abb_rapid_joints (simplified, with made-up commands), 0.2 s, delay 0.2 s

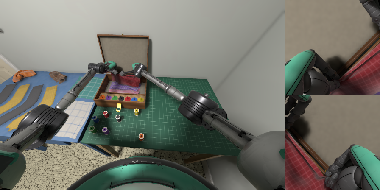R joints 58 -2 -59 48 3 -43 48, 692 49 129, 35 0 -94, 92 20 34, 0, tips 15 34 124, 21 48 125, 4 46 125, -13 47 121, -28 49 109. L joints 47 24 -35 60 38 -36 -3, 711 213 128, 34 -3 -94, -90 28 -33, 2, tips 14 -38 125, 21 -51 126, 4 -58 124, -12 -49 122, -27 -51 109. Torso joints 341. Base. Head 0 48. Camera 96 0 593, 64 0 -77, 0 -100 0
T_ROB_R: MoveAbsJ [58.2,-1.8,-59.0,48.0,2.7,-43.0,47.9], v10, fine, tool0;
T_ROB_R: g_MoveTo 0.0;
T_ROB_R: Set_thumb [15.2,34.3,124.0];
T_ROB_R: Set_index [20.9,48.2,124.9];
T_ROB_R: Set_middle [3.7,46.3,125.0];
T_ROB_R: Set_ring [-12.7,46.9,121.4];
T_ROB_R: Set_little [-27.8,48.9,109.4];
T_ROB_L: MoveAbsJ [47.1,24.1,-34.6,60.2,38.2,-35.5,-3.1], v10, fine, tool0;
T_ROB_L: g_MoveTo 1.9;
T_ROB_L: Set_thumb [14.3,-37.5,125.2];
T_ROB_L: Set_index [21.1,-50.5,125.7];
T_ROB_L: Set_middle [4.1,-58.4,124.2];
T_ROB_L: Set_ring [-12.4,-48.8,121.8];
T_ROB_L: Set_little [-27.1,-50.5,108.7];
Set_torso [341.1];
Set_base [0.0,0.0,0.0];
Set_head [0.0,48.1];

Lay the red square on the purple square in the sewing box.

T_ROB_R: MoveAbsJ [61.0,-3.3,-63.6,41.6,5.1,-39.1,50.7], v150, fine, tool0;
T_ROB_R: Set_thumb [15.7,41.0,122.1];
T_ROB_R: Set_index [20.3,43.6,123.0];
T_ROB_R: Set_middle [4.1,44.8,124.2];
T_ROB_R: Set_ring [-12.6,47.1,121.1];
T_ROB_R: Set_little [-27.7,49.2,109.4];
T_ROB_L: MoveAbsJ [47.3,23.7,-34.8,59.0,38.6,-34.8,-3.7], v30, fine, tool0;
T_ROB_L: g_MoveTo 0.0;
T_ROB_L: Set_thumb [16.0,-49.0,121.7];
T_ROB_L: Set_index [20.5,-44.0,123.1];
T_ROB_L: Set_middle [4.1,-58.2,124.1];
T_ROB_L: Set_ring [-12.4,-49.1,121.1];
T_ROB_L: Set_little [-27.1,-50.6,108.7];
